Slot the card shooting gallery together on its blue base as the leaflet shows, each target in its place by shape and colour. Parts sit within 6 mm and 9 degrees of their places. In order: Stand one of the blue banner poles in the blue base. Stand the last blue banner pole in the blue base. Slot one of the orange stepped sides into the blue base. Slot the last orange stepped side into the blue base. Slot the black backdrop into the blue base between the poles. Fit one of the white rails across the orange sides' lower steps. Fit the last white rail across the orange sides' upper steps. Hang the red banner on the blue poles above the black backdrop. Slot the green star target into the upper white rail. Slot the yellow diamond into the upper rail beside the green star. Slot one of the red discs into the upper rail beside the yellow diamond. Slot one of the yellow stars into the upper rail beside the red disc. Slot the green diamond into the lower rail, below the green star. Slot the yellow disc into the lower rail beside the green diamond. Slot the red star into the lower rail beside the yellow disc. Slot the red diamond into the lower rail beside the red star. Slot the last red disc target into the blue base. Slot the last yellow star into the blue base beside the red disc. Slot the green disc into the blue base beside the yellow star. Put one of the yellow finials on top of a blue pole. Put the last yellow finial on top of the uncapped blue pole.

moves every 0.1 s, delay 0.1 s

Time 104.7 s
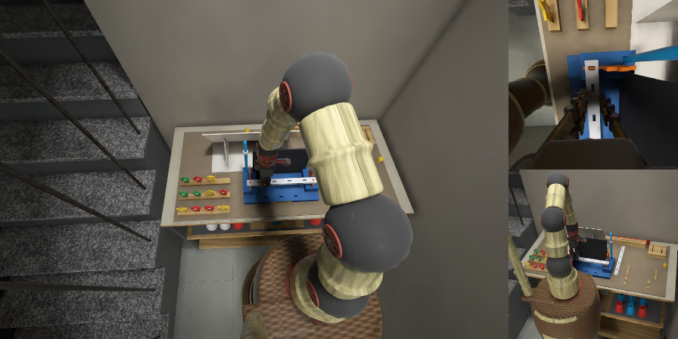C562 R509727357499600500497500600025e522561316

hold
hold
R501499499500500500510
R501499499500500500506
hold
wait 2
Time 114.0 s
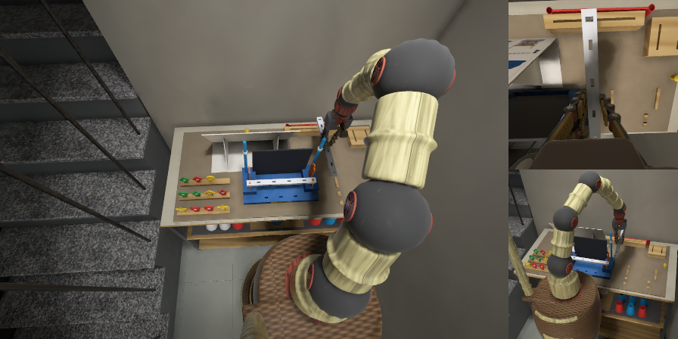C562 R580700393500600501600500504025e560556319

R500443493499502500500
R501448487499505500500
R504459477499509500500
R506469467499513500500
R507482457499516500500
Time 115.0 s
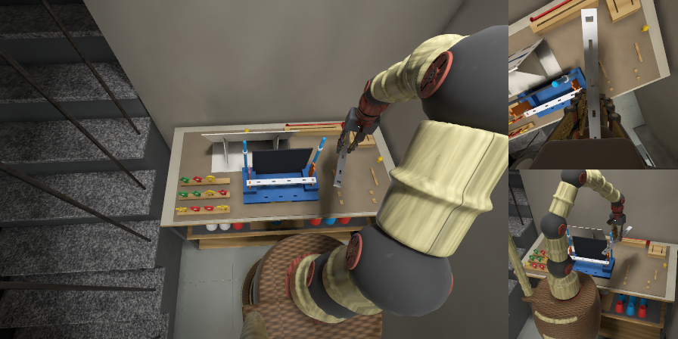C562 R584675363500600501592500461025e555536288

R492503469499520500500
R487503475499520500500
R482502482500520500500
R477502487500519501500
R472503494500519501500
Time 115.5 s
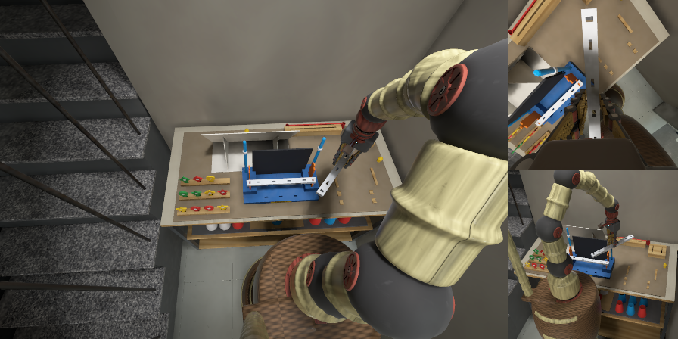C562 R577677352500600500573500432025e552534281

R468503499500519501500
R463503506500520500500
R459503511500520501500
R456504516500520501500
R454504519500519501500
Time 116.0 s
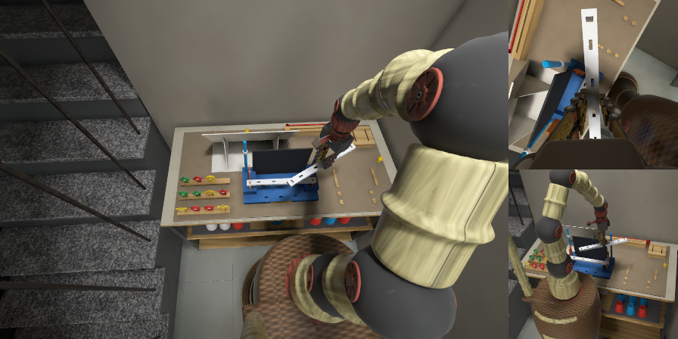C562 R558680356500600499545499411025e546535284

R453504520501520501500
R452505519501520501500
R454511518501519502500
R458518517501517502500
R467529515501514502500
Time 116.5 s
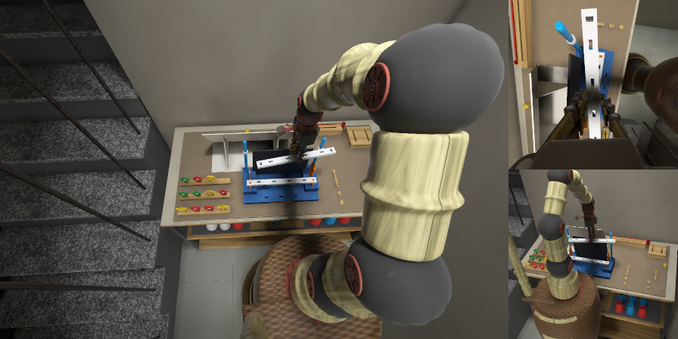C562 R535685366500600499514499401025e539539294

R476536511501511501500
R487538505
R495534502501503501500
R500524499
R502515499
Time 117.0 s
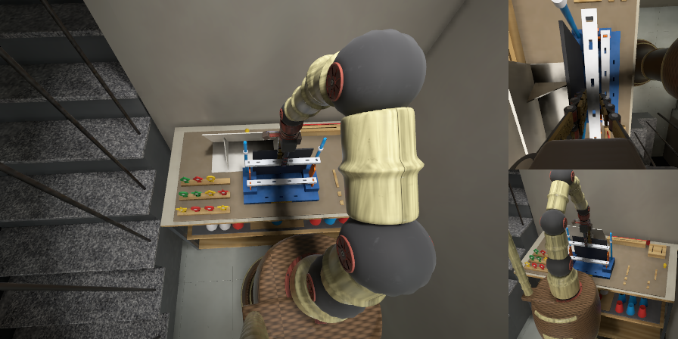C562 R528703368499600499502499400025e535548306

R502505500
hold
hold
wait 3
R503499499
hold
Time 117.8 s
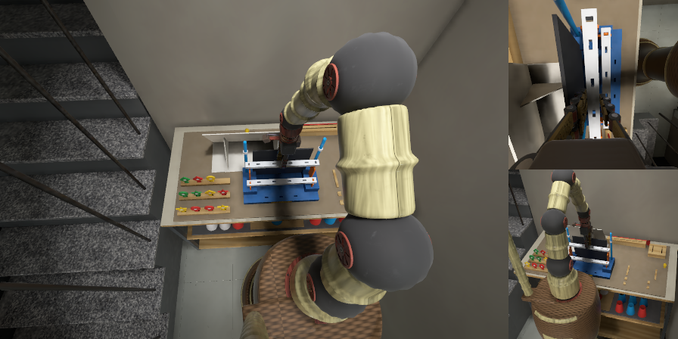C562 R528705369499600500503500400025e535549308

hold
hold
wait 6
R502500500
R503502500
R503504500
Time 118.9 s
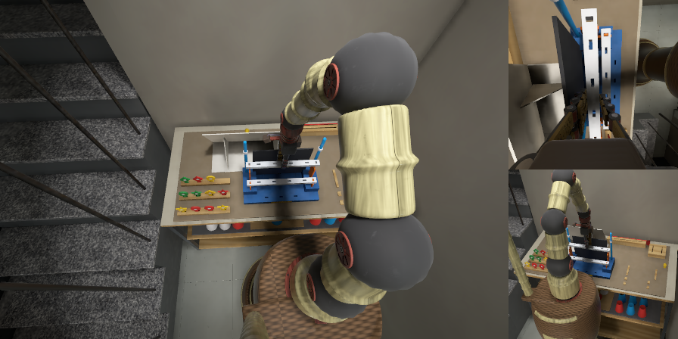C562 R529705369499600500503500400025e536549309

R502504500
R501504499
R501505499
R501505498
R501505499
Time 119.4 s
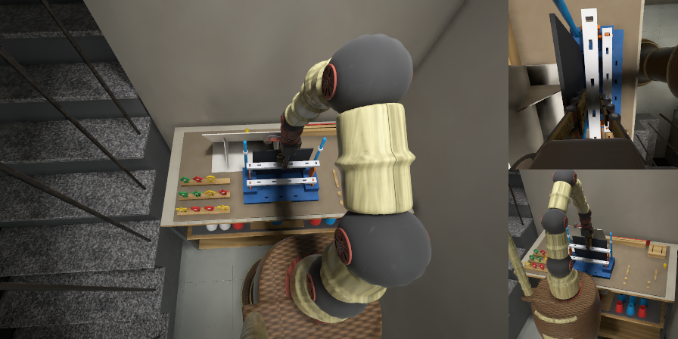C562 R529708369499600500503500400025e535551311

R501504499
R501504499
R501504499
R500505499
R500504499
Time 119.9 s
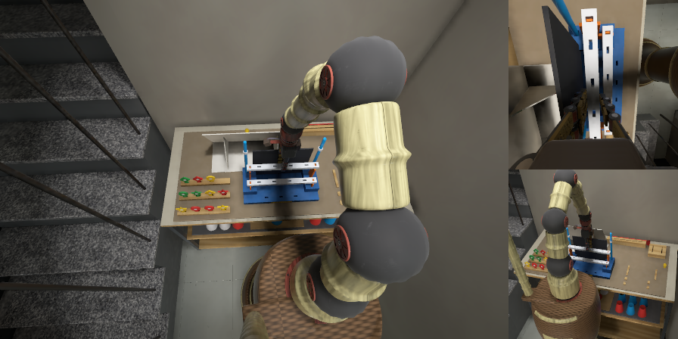C562 R529711369499600500503500400025e535553312

R501498499
hold
hold
hold
hold
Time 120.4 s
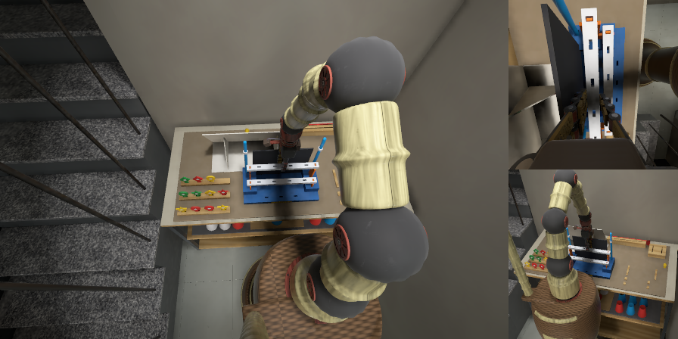C562 R529711369499600500503500400025e535553312

hold
R501499499500500500510
R501499499500500500506
hold
hold
hold
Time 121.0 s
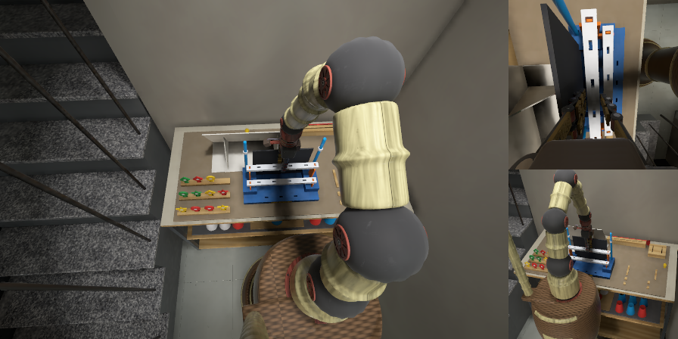C562 R529711369499600500503500400036e535553312

hold
hold
hold
R501492499
R501485499
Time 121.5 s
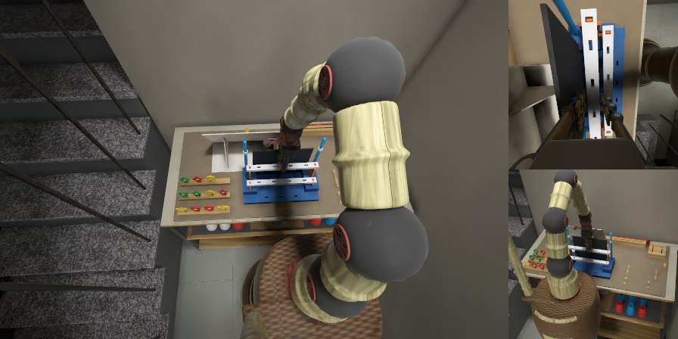C562 R529711369499600500503500400031e535552312

R501472500
R501461499500500500497
R501450499
R502445499
R505445504
